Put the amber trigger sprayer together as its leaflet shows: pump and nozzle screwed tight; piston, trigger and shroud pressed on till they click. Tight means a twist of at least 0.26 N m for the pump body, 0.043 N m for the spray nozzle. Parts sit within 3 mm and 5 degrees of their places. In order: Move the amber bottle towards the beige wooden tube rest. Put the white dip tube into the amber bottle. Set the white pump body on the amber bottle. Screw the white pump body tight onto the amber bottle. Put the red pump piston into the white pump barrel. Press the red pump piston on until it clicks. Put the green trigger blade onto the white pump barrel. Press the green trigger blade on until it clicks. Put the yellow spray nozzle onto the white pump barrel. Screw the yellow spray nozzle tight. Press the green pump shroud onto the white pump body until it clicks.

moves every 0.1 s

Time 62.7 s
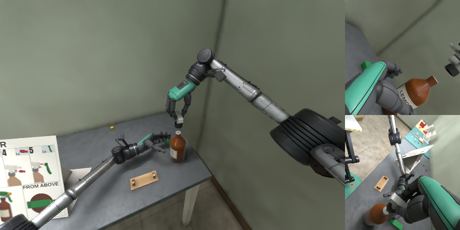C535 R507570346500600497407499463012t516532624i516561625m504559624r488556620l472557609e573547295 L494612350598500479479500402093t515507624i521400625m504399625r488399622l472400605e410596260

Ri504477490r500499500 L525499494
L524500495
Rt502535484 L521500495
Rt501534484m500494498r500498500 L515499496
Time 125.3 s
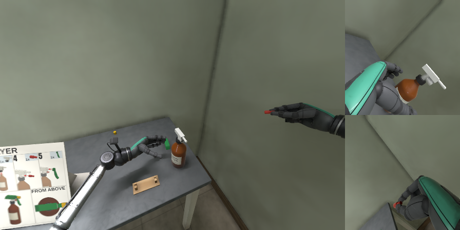C534 R597562343414530541543501590000t516537624i516556626m506545564r490542558l478541552e629537218 L487608345598513486486498401092t515507624i521400625m504400625r488399622l473401605e418606245

L496522535500520495500
L507520525501516497500
L517517514501512499500
L520512503501508500500
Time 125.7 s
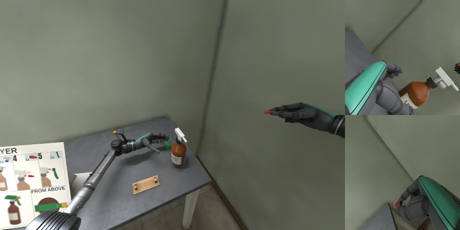C534 R597563343414530541543501590000t516537624i516556626m506545564r490542558l478541552e628537217 L489616355592507462462500408092t515507624i521400625m504400625r488399622l473401605e428600269

L516507497500503501500
L510502496
hold
Rt500508498
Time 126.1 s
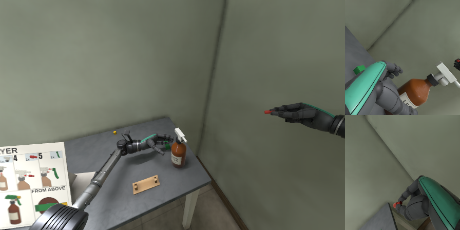C534 R597562343414530541543501590000t516537624i516556626m506545564r490542558l478541552e628537218 L494618354591508459459500409092t515507624i521400625m504400625r488399622l473401605e430600270

hold
hold
L504501498
L509501495
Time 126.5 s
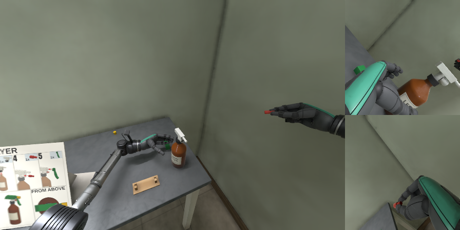C534 R597562343414530541543501590000t515536625i516556626m506545564r490542558l478541552e628537218 L494618354591508460459500409092t515507624i521400625m504400625r488399622l473401605e430600270

L517501492
L522501490
L523502490
L521502491
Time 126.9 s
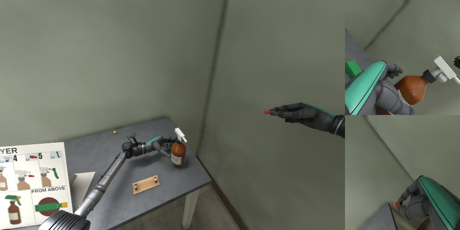C534 R597562343414530541543501590000t515536625i516556626m506545564r490542558l478541552e628537218 L502619350591508460459500409092t515507624i521400625m504400625r488399622l473401605e433603267

L516501493
L512501494
L506500497
hold
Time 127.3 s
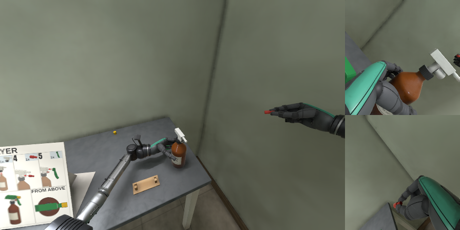C534 R597562343414530541543501590000t515536625i516556626m506545564r490542558l478541552e628537218 L508619348591508459459500409092t515507624i521400625m504400625r488399622l473401605e435604265

L500500500
Lt500495500i500504500m500504500r500503500l500504502
Lt500494500i500505500m500505500r500505500l500505502
Lt500495500i500504500m500505500
Lt500495500i500504500m500505500r500505500l500503501
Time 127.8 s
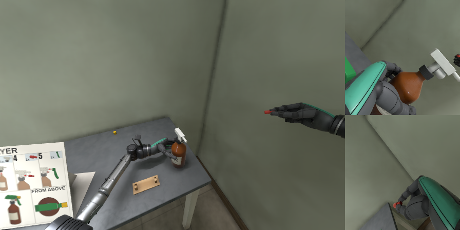C534 R597562343414530541543501590000t515536625i516556626m506545564r490542558l478541552e628537218 L508619348591508460459500409082t515501624i521405626m504405625r488404622l473406607e435604265

Lt500494500i500504500m500505500r500505500l500505502
Lt500494500i500504500m500505500r500505500l500510502
Lt500495500i500504500m500505500r500505500l500508501
Lt500495500i500504500m500501500r500505500
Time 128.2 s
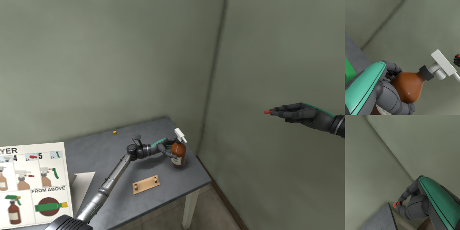C534 R597562343414530541543501590000t515536625i516556626m506545564r490542558l478541552e628537218 L508619348591508460459500409071t515496624i521410626m504410625r488410622l473415610e435604265

Lt500499500i500504500m500499500r500505500l500497500
Lt500497500i500501500m500501500r500501500l500498500
Lt500481500i500507500m500505500r500502500l500501500
Rt502509497 Lt501466496i500515499m500509499r500504500l500501500
Lt502458493i500520499m500511499r500506500l500501500
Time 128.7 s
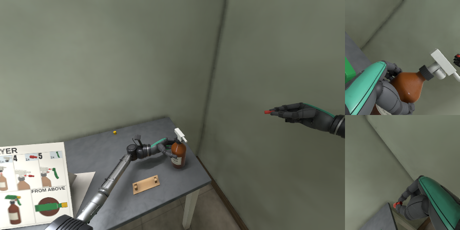C534 R597562343414530541543501590000t515537625i516556626m506545564r490542558l478541552e628537218 L508619348591508460459500409068t516494625i521412625m504411625r487411622l473415609e435604265

Lt502460492l500501500
Lt502459491i500522498m500513498
Ll500502500
hold
hold
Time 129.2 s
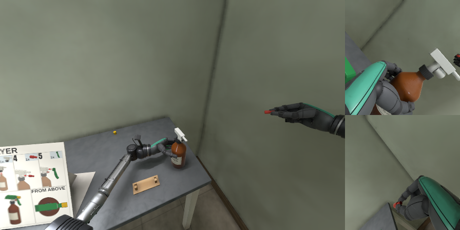C534 R597562343414530541543501590000t516537624i516556626m506545564r490542558l478541552e628537218 L508619348591508460459500409066t516493625i521412625m504411625r487411622l473416609e435604265

R497500500500499500500
R491500500499497499500
R483500500499494497500
R475501500498491495500
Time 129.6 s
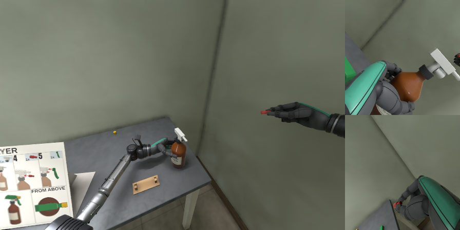C534 R592563343412533535538501593000t516537624i516556626m506545564r490542558l478541552e629537219 L508619348591508460459500409066t516493625i521412625m504411625r487411622l473416609e435604265

R466502499498487493500
R457503498497483490500 Lt500460491
R446505495497478486500
R436508491497474481500
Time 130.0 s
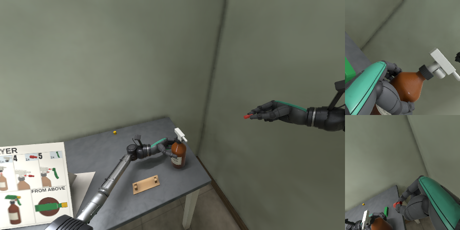C534 R573565340413548510512501599000t516537624i516556626m506545564r490542558l478541552e629539227 L508619348591508460459500409066t516493625i521412625m504411625r487411622l473416609e435604265

R430512487499471475500e497505539
R432515484502471470500e494501542
R441516484505473468500
R452517487508478468500
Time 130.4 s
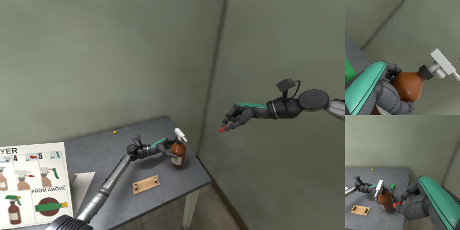C534 R548573333442579482473502596000t516537624i516556626m506545564r490542558l478541552e627540243 L508619348591508460459500409066t516493624i521412625m504411625r487411622l473416609e435604265

R462513493510483469500
R471508499511488472500
R477503504511492474500e485498533
R480498509511496477500e483500533
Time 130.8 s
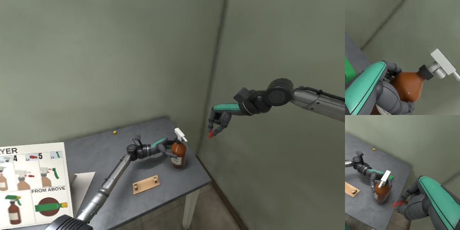C534 R538576333479597489458501591000t516537624i516556626m506545564r490542558l478541552e621539258 L508619348591508460459500409066t516493624i521412625m504411625r487411622l473416609e435604265

R483492512510499480500e481498532
R487488512508500485500t500509497e482494527
R491487510506501489500e487494519
R494493506503501493500
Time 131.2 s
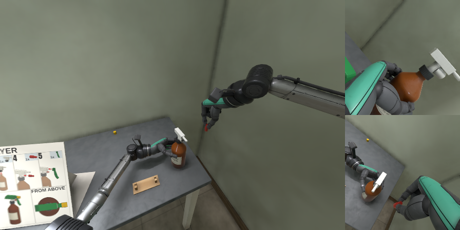C534 R534572338499600499459501591000t515537624i516556626m506545564r490542558l478541552e615537268 L508619348591508460459500409066t516493624i521412625m504411625r487411622l473416609e435604265

R497495503
hold
hold
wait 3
R501500499
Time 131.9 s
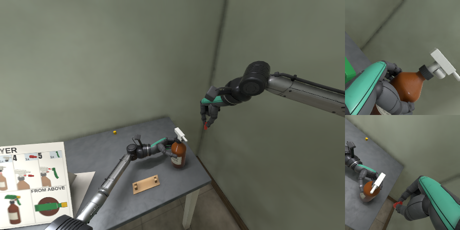C534 R533571339501600499459501591000t515537624i516556626m506545564r490542558l478541552e613537270 L508619348591508460459500409066t516493624i521412625m504411625r487411622l473416609e435604265

hold
hold
hold
R500501503500502504500 L500500499500496500500t499460491i499522498m501513499r501507500
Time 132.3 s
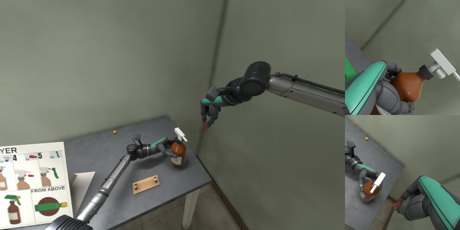C534 R534571339500600499459501591000t515537624i516556626m506545564r490542558l478541552e613537270 L508619348591508460459500409066t516493624i521412625m504411625r487411622l473416609e434604265

R501502506500503509500 L500500499500492500500
R504503510499505515500 L499500497500487500500
R506505512499507520500 L499500497500483500500
R508508513499508524500 L499500496500481500500e491508466
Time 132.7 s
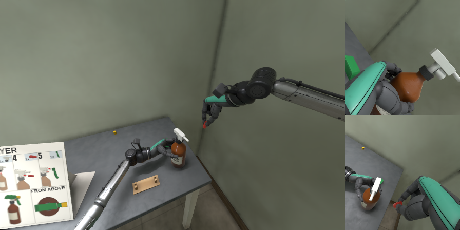C534 R534573342481598499466495594000t515537624i516556626m506545564r490542558l478541552e616540266 L508619348597508475475500403066t515493624i521412625m504412625r488411622l473416609e434608255

R510511511499509526500 L500500496500480500500e490506467
R511513508499510526500 L500500495500479499500e495505467
R511516504499510526500 L500500495500479499500e503506466
R511517501500510526500 L500500495499479500500
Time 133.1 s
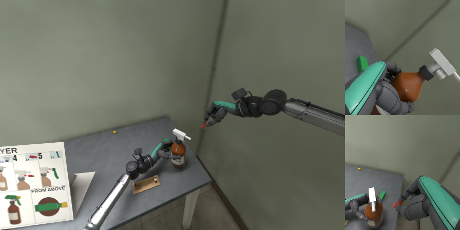C534 R537578346448585502482486597000t515537624i516556626m506545564r490542558l478541552e621546256 L507619347600508504504500400066t515493624i521412625m504412625r488411622l473416609e432610242

R511520498499511527500 L501500496499480500500e502503475
R510521496499511527500 L501500497500482500500e501501482
R508522494499511526500 L501500497500486499500e505501485
R505521493500511524500 L501500498500490499500
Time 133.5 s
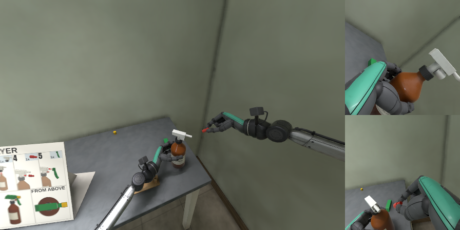C534 R540585345421561512503484599000t515537624i516556626m506545564r490542558l478541552e625550246 L507619347595508529529500404066t515493624i521412625m504412625r488411622l473415609e432611234

R503520491499510524500e501513485 L501499499500493499500
R499520490499510524500e499522486 L500500499500496500500e513502491
R497521489499511524500 L500500499500498500500t502460491e504500497
R491520489500512524500 L500500500
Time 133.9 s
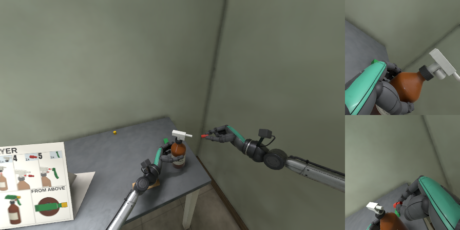C534 R539592341408531524522490597000t515537624i516556626m506545564r490542558l478541552e624557241 L507619347593507536536500407066t515493624i520412625m504412625r488411622l473415609e437611230

R485519489500512523500
R478516491500509520500
R475512495499507516500
R476507500500505510500
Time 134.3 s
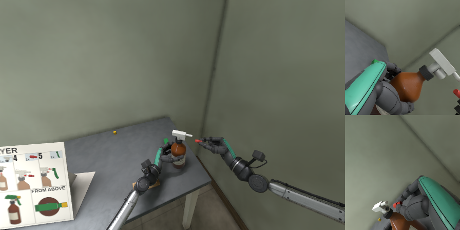C534 R531598338407505537537498593000t515537624i516556626m506545564r490542558l478541552e621568242 L507619347593507536536500407066t515493624i520412625m504412625r488411622l473415609e438611230

R481503503500503505500
R489500503
R495500502
hold
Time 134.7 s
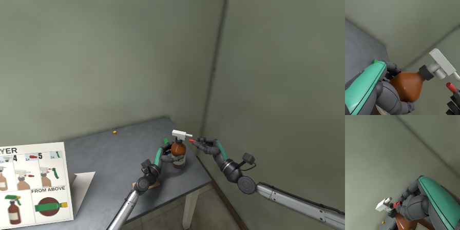C534 R526598339408501539539500592000t515537624i516556626m506545564r490542558l478541552e618572245 L507619347593507536536500407066t515493624i520412625m504412625r488411622l473416609e438611230

hold
R498499501500499500500
R496499503500498500500
R495499505499497499500
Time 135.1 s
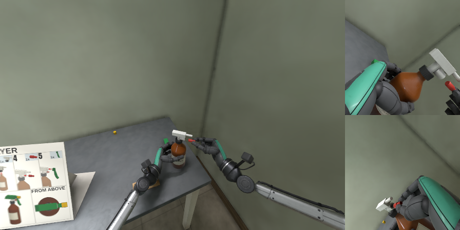C534 R525598340408501538538500592000t515537624i516556626m506545564r490542558l478541552e617573245 L507619347593507536536500407066t515493624i521412625m504412625r488411622l473416609e438611230

R495499506499497499500t502508498
R496499505500498499500
R497499503500498499500
R498499502
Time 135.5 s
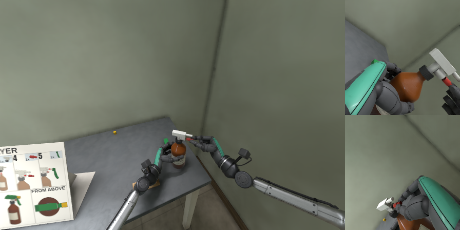C534 R523598341406502535535500594000t516536625i516556626m506545564r490542558l478541552e616573247 L507619347593507536536500407066t515493624i521412625m504412625r488411622l473416609e438611230

hold
R500500500
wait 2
R499500500500499501500
R498501501
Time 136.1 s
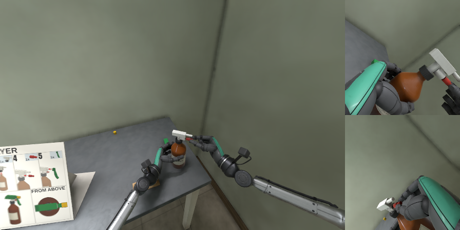C534 R523598342406502534534500594000t516536625i516556626m506545564r490542558l478541552e616573247 L507619347593507536536500407066t515493624i521412625m504412625r488411622l473416609e438611230

R497500501501499501500
R497500501
R498500501
R498500501
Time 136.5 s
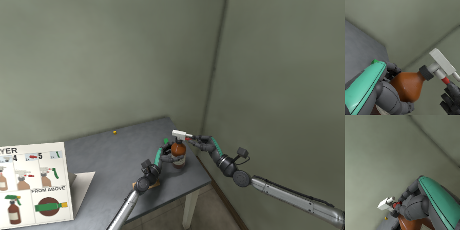C534 R522598342406501533533500594000t516536625i516556626m506545564r490542558l478541552e615574248 L507619347593507536536500407066t515493624i521412625m504412625r488411622l473416609e438611230

R497499501
R496499501
R496500501
R496500501
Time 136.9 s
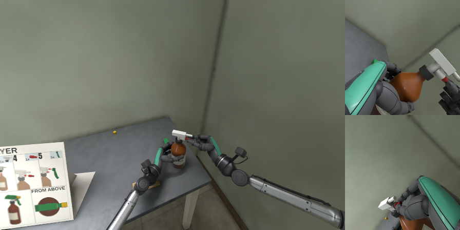C534 R520598342406501533533500594000t516536625i516556626m506545564r490542558l478541552e615575249 L507619347593507536536500407066t515493624i521412625m504412625r488411622l473416609e438611230

R496500501
R496499501
R497500501
R497500501
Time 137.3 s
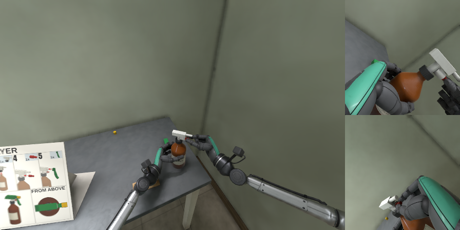C534 R519598343406501533533500594000t516536625i516556626m506545564r490542558l478541552e614576249 L507619347593507536536500407066t515493624i521412625m504412625r488411622l473416609e438611230

hold
hold
hold
Rt500504499i501495499
Rt499500500i500499500
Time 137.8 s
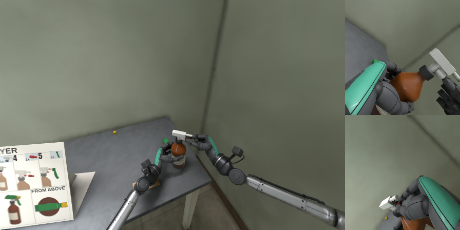C534 R519598343406501533533500594000t516536625i516556626m506545564r490542558l478541552e613576250 L507619347593507536536500407066t515493624i521412625m504412625r488411622l473416609e438611230

Rt500499500i500501500
Rt501498500i500501500
Rt501498500i500502500
Rt500497500i499503500
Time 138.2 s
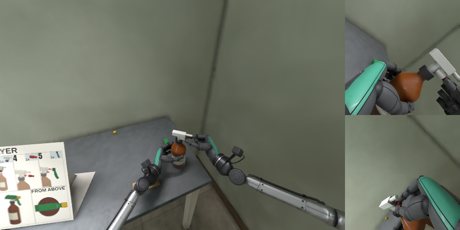C534 R519598343406501533533500594002t516534625i516557627m506545564r490542558l478541552e613576250 L507619347593507536536500407066t515493624i521412625m504412625r488411622l473416609e438611230

Rt500493500i499509499m500500502r500499502l500499502
Rt499496500i499507499r501498504l500499504
Rm500498505r501497504l500499503
Rm500499504r500498503
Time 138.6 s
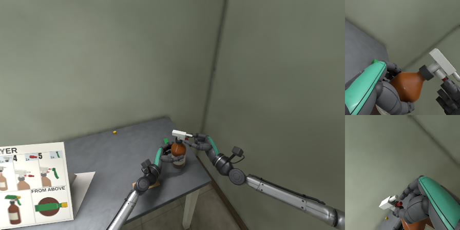C534 R519598343406501533533500594010t515529625i515565626m506544567r490540561l478540555e613576250 L507619347593507536536500407066t515493624i521412625m504412625r488411622l473416609e438611230

Rr500500502l500500502 Lt502460492i500522498m499513498r500506500
Rm500500502r500500502
R505499498m500500502r500500502
R514499495m500500502r500500502l501500502
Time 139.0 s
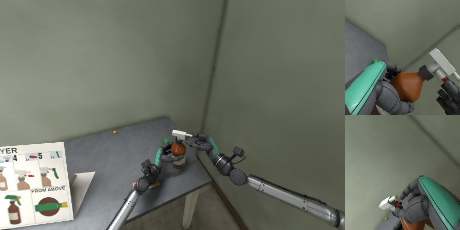C534 R520598343406501533533500594010t515529625i515565626m507543571r490539564l478540557e614576249 L507619347593507536536500407066t515493624i521412625m503412625r487411622l473416609e438611230

R520500494m500500502r500501502l501499502
R519500494m500500502l500500501
R513500496m500500502l500500501
R506499498
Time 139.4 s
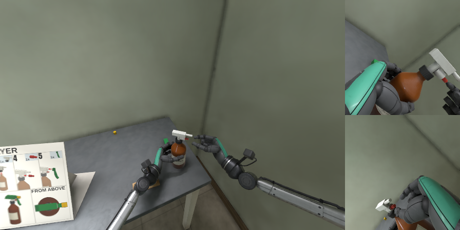C534 R527598341406501533533500594010t515529625i515565626m507543573r490540566l478539559e617572245 L507619347593507536536500407066t515493624i521412625m503412625r487411622l473416609e438611230

hold
hold
hold
R500500500t500494500i500505500
Rt500489500i500511500
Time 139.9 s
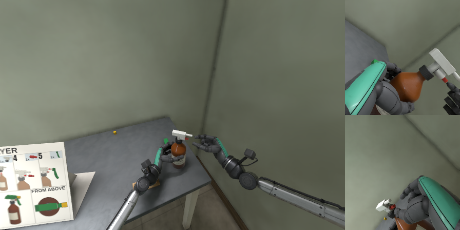C534 R527598341406501533533500594015t515526625i515568626m507543574r490540566l479539560e618572245 L507619347593507536536500407066t516493624i521412625m503412625r487411622l473416609e438611230

Rt500484500i500515500
Rt500483500i500517500
Rt500482500i500517500
Rt500483499i500517499
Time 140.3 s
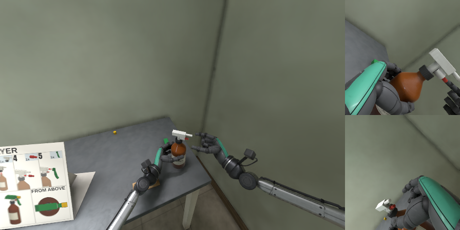C534 R527598341406501533533500594048t515504625i515591626m507543574r490540566l479539560e618572245 L507619347593507536536500407066t516493624i521412625m503412625r487411622l473416609e438611230

Rt500483498i500515499
Rt500486498i500512498
hold
hold
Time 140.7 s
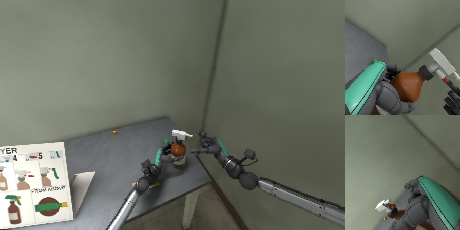C534 R527598341406501533533500594070t515488623i515602625m507543574r490540566l479539560e618572245 L507619347593507536536500407066t516493624i521412625m503412625r487411622l473416609e438611230

hold
R501498501502499496500t500505502i500496501
R501496501505497492500
R502492502509495486500
